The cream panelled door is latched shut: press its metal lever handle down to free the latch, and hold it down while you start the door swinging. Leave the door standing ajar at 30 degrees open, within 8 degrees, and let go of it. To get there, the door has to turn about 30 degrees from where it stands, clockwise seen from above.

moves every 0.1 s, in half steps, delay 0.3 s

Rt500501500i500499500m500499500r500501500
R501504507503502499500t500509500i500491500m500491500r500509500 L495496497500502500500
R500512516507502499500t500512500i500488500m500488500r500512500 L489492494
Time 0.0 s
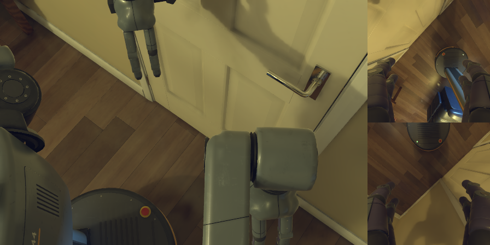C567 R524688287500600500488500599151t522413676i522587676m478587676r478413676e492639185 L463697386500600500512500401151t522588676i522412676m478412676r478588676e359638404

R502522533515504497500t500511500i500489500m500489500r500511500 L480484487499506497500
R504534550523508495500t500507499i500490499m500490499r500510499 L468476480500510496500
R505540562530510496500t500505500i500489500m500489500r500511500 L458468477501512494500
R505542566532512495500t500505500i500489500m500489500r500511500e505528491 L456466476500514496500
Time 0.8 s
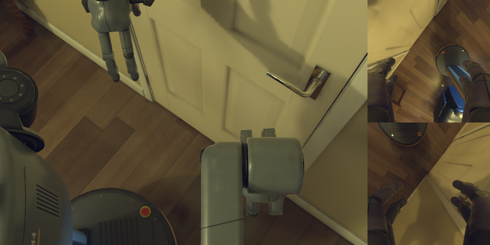C567 R526699305506597525497475597114t522431676i522564676m478564676r478436676e494646184 L453689380505600500500500400151t522588676i522412676m478412676r478588676e348640397

R508536559536512492500t500509500i500488500m500488500r500512500 L458462477497514496500e476542489
R508534557535512494500t500509500i500488500m500488500r500512500 L458462477499514497500e488552505
R509532555533512493500t500509500i500488500m500488500r500512500 L460462478499514497500e491546504
R511532554533512493500t500510500i500488500m500488500r500512500 L462462477497514496500
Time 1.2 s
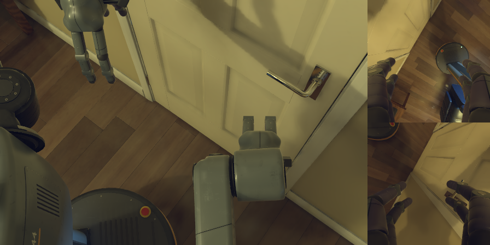C567 R528707320514587547504452588089t522441676i522549676m478549676r478451676e496654183 L444681375509600499489500401151t522588676i522412676m478412676r478588676e338646391

R511530551533510493500t500512500i500489500m500489500r500511500 L466462479497514496500
R510526549536510492500t500512500i500494500m500494500r500505500 L468466483499512497500
R512526548536512492500t500512500i500496500m500496500r500504500 L475474487498508499500
R512526548533512493500t500501499i500497499m500497499r500503499 L484484491498506499500
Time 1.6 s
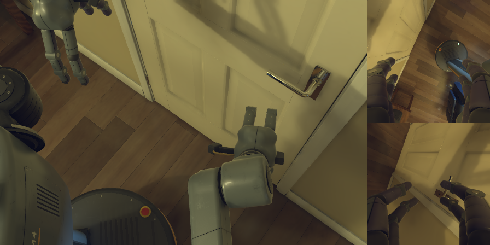C567 R531713331521575563508435575065t522452676i522537676m478537676r478463676e497664183 L436674370513599498480500402151t522588676i522412676m478412676r478588676e335657390

R512524545533512493500t500508498i500485496m500485496r500516496 L495492497
R513522543536512492500t500505500i500499500m500499500r500501500
R515518540536512492500t500503501i500503501m500503501r500497501e472614521
R513516539533512493500t500501501i500503501m500503501r500497501e467608527
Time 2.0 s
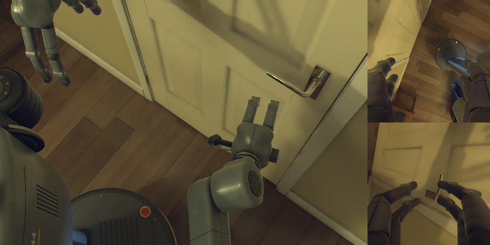C567 R534718344531554578510416554045t522464676i522529676m478529676r478471676e497681185 L430667367515599496472501404151t522588676i522412676m478412676r478588676e334660389

R512514536532512492500i500504501m500504501r500496501e457612533
R510514531529510493500
R509510521523508495500
R507506513515506497500i500501500m500501500r500499500e454574525
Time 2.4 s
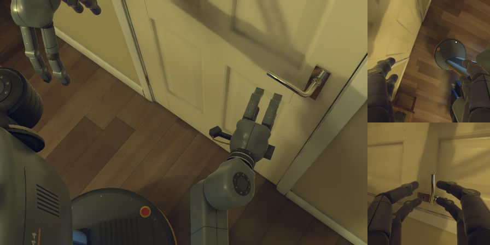C567 R537721353540532586510405531038t522469676i522527676m478527675r478473676e492704190 L431667367515599496472500404151t522588676i522412676m478412676r478588676e334660389

R504504505508504498500
hold
hold
R500500500502500501500
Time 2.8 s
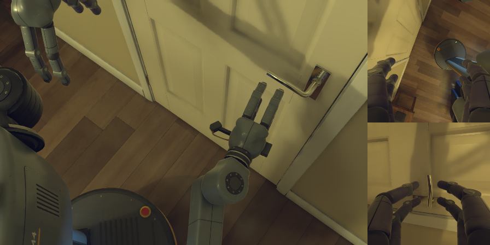C567 R539723357545519587508402517040t522470676i522529676m478529676r478471676e482723196 L430667367515599496472500404151t522588676i522412676m478412676r478588676e334660389

hold
hold
R503498506
R508500514
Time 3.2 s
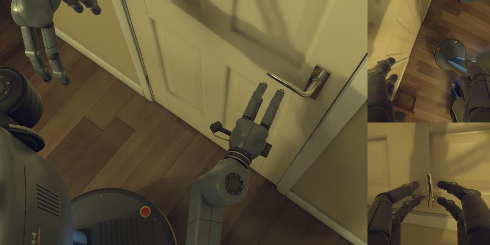C567 R539723357546517587508402515040t522470676i522529676m478529676r478471676e480725197 L430667367515599496472500404151t522588676i522412676m478412676r478588676e334660389

R517502528
R527506542
R532508554 L500500500
R532510554
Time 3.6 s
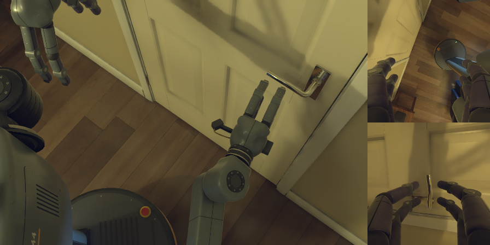C567 R541723359546517587508402515040t522470676i522529676m478529676r478471676e481725199 L430667367515599496472500404151t522588676i522412676m478412676r478588676e334660389

R525514546
R517524535
R512532520
R504538505498500499500
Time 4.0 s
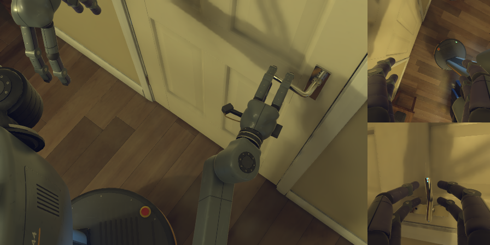C567 R547725371546517587508401515040t522470676i522529676m478529676r478471676e483725211 L431667367515599496472500404151t522588676i522412676m478412676r478588676e334660389

R502538496495500493500
R504532493490500485500
R508532490484502480500
R511532488479502475500i500493499
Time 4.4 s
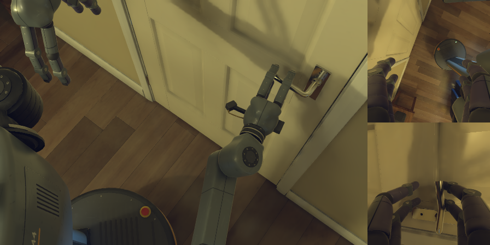C567 R549733375546518587507402516042t522470676i522531676m478529676r478471676e481728217 L430667367515599496472500404151t522588676i522412676m478412676r478588676e334660389

R514530487477500471500i500492499
R516530484476500469500i500490498e516482491
R519528483476500469500i500489498m500497500e516482491
R519526483475500470500i500488497e514484492
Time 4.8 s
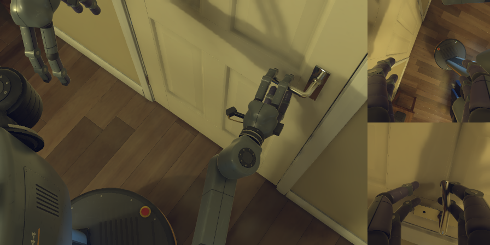C567 R551738373549521584491405529046t522470676i522536677m478531676r478471676e481728217 L430667367515599496472500404151t522588676i522412676m478412676r478588676e334660389

R520526479475500470500i500487497m500497499e511486492
R520524479475500470500i500486497m500497499e511486492
R519522478479500475500i500486497m500497499e508490490
R515516481487500482500i500485497e505494491
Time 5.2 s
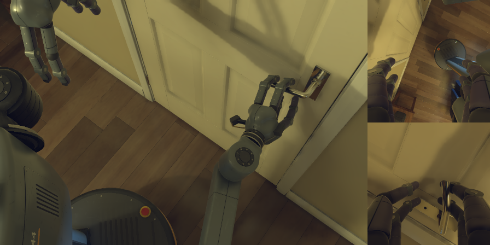C567 R555742371554523581470416545046t522470676i522535677m478531676r478471676e484724216 L430667367515599496472500404151t522588676i522412676m478412676r478588676e334660389

R505512478492502489500i500486497e500500484
R495510472i500486498
R478510461501504498500i500486498m500499500
R464508448504506497500i500486498
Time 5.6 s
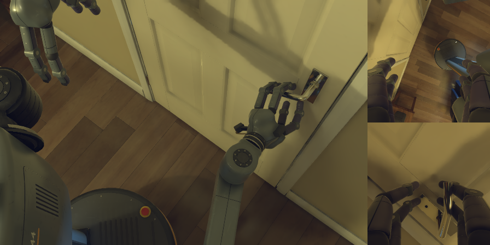C567 R557744368558524578457428554043t522470676i522532675m478529675r478471676e486722215 L430667367515599496472500404151t522588676i522412676m478412676r478588676e334660389

R449508435504506497500i500485497
R437508427504506497500m500500501e464524428
R430506425504508497500e458522427
R425506425505508496500e452526430
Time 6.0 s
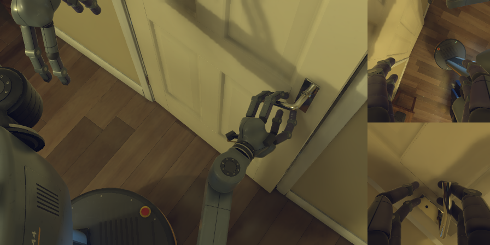C567 R550745360561523576459428555041t522470676i522530676m478528675r478471676e483725209 L430667367515599496472500404151t522588676i522412676m478412676r478588676e334660389

R421506427505508496500m500501500e447524434
R419506431506510497500i500488498e447522439
R418506434506510497500e447518443
R416506438505508496500e447516448
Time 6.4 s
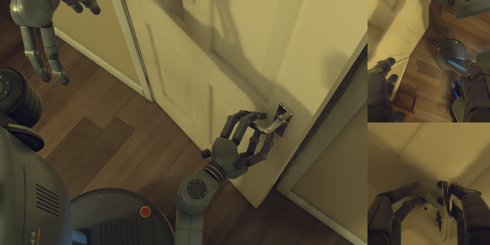C567 R533745346566520572461427556040t522470676i522529676m478529676r478471676e475730194 L430667367515599496472500404151t522588676i522412676m478412676r478588676e334660389

R415504439505508496500e446512452
R414504444506508497500e448510458
R418504450506508497500e453508465
R425502459508506498500i500488497m500499499e459508471
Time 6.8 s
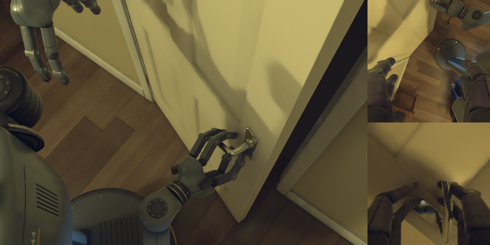C567 R513745333571516568463426556040t522470676i522529676m478530676r478471676e464734183 L430667367515599496472500404151t522588676i522412676m478412676r478588676e334660389

R434500471513504501500m500498499e465506476
R445498484519502503500
R455494494526500507500
R466488504534498509500i500491498m500498500
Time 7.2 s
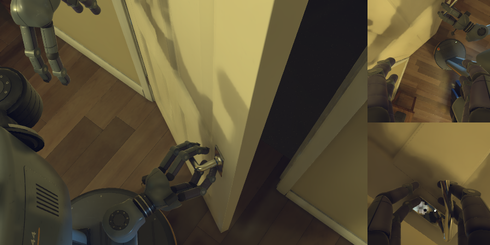C567 R495745325577513563467423555039t522470676i522529676m478531676r478470675e453738177 L430667367515599496472500404151t522588676i522412676m478412676r478588676e334660389

R476486510537496511500
R486484513537496511500i500493498m500497500
R492482514536496513500r500499502
R495480513536496513500i500494498e509502509
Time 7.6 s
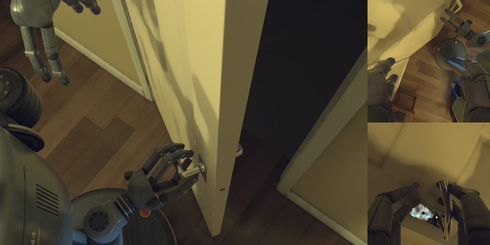C567 R486742325578505563475412539038t522470676i522527676m478530676r478471675e446741178 L430667367515599496472500404151t522588676i522412676m478412676r478588676e334660389

R493476512537496511500i500495498
R493470512537496511500i500496498
R495470509531496510500
R495472504522498505500i500497499
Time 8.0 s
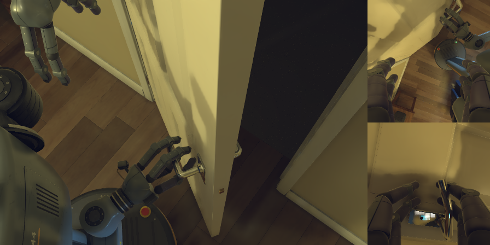C567 R484737329578497563485402514037t522470676i522526676m478530676r478470676e445744181 L430667367515599496472500404151t522588676i522412676m478412676r478588676e334660389

R497480501513498501500i500497499
Ri500499499m500501500r500501500
Ri500503500r500501499
Ri500505501
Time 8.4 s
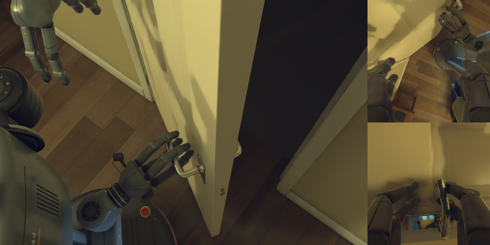C567 R483731330578491562493400495036t522470676i522525675m478528676r478469677e444745185 L430667367515599496472500404151t522588676i522412676m478412676r478588676e334660389

Ri500505501m500501500r500500499
R498496499504500497500t500492500i500512501m500510500r500491500
R495490497506498494500t500483500i500519501m500518500r500483500
R479484484508498489500t500477500i500524501m500524500r500476500
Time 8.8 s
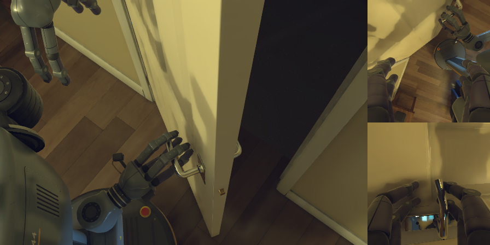C567 R483731330577490562492401494038t522470676i522528675m478529676r478471676e445745184 L430667367515599496472500404151t522588676i522412676m478412676r478588676e334660389

R460478464514498483500t500479500i500522500m500522500r500478500
R445492451518498480500e506480464
R438518447518498480500t500494500
R439536448515498481500
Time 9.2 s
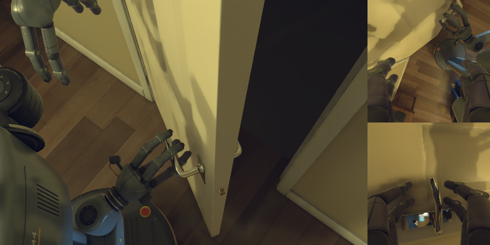C567 R481728329576484562487401490072t522454676i522545676m478545676r478455676e445744183 L430667367515599496472500404151t522588676i522412676m478412676r478588676e334660389

R443544450514498483500
R456540460512498486500
R472530473508498490500
R484516487
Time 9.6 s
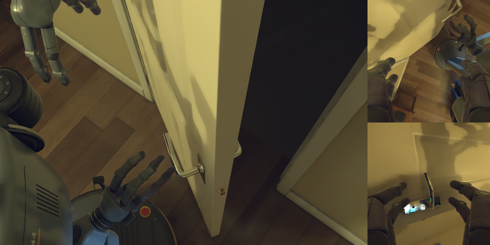C567 R466731316571464560472407476099t522441676i522559676m478559676r478441676e445740175 L430667367515599496472500404151t522588676i522412676m478412676r478588676e334660389

R495506497501500498500
R500502500
hold
hold
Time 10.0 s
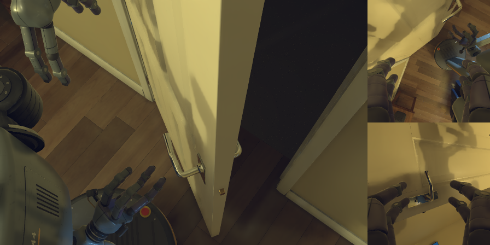C567 R460736311568457559467410472099t522441676i522559676m478559676r478441676e444739173 L430667367515599496472500404151t522588676i522412676m478412676r478588676e334660389

hold
hold
hold
hold
